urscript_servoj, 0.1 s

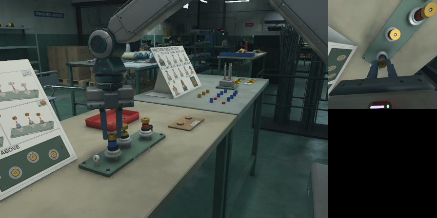R joints -2 38 5 86 -3 56 55, 632 53 85, 0 1 -100, -74 -67 -1, 24. Torso joints 494. Base. Camera 232 543 326, 44 -86 -27, -89 -46 0
servoj([-0.0323, 0.6595, 0.0835, 1.5037, -0.0522, 0.9799, 0.9640])
rq_move(200)
set_torso([0.494])
set_base([0.000, 0.000, 0.0000])

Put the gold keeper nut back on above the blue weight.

servoj([-0.1157, 0.6625, -0.0438, 1.5055, 0.0431, 0.9786, 1.3995])
rq_move(254)
set_base([0.000, 0.000, -0.0001])
